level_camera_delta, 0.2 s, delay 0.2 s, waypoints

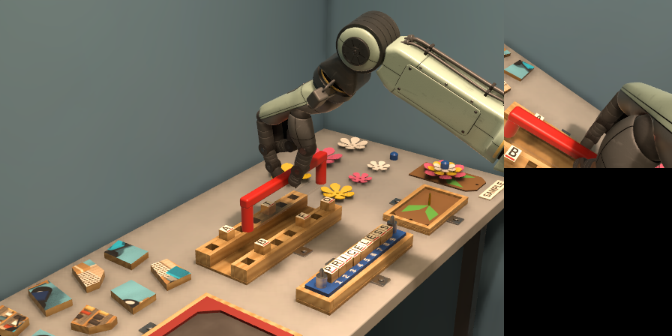R 51 547 1179, 0 100 1, -75 -1 66, 3, tips 19 39 148, 21 70 150, 8 54 76, -13 51 68. Camera 670, 0 41 91, 100 0 0

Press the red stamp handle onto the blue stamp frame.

R539501466499499499497t501509498i501492497m500500500r500500500
